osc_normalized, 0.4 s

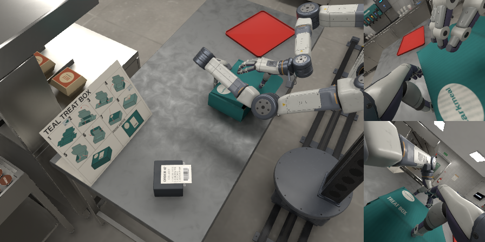R 479 147 992, 45 9 -89, 87 18 46, 96, tips 15 -10 124, 21 106 124, 4 106 125, -13 107 122, -28 104 102. L 619 141 904, -14 1 -99, 1 100 1, 85, tips 15 3 125, 20 -97 126, 4 -98 125, -12 -98 122, -28 -98 105. Base. Camera 226 1114 2010, 31 -49 -81, -85 -53 0

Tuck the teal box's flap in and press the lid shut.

[-0.026, 0.008, 0.056, -0.009, 0.094, 0.000, -1.00, 0.000, -0.006, -0.004, 0.000, 0.000, 0.000, 0.000, 0.000, 0.000, 0.000, 0.000, 0.000, 0.000, 0.000, 0.000, 0.000, 0.000, 0.000, 0.000, 0.000, 0.000, -0.80, 0.000, 0.000, 0.000, 0.000, 0.000, 0.000, 0.000, 0.000, 0.000, 0.000, 0.000, 0.000, 0.000, 0.000, 0.000, 0.000, 0.000, 0.000]
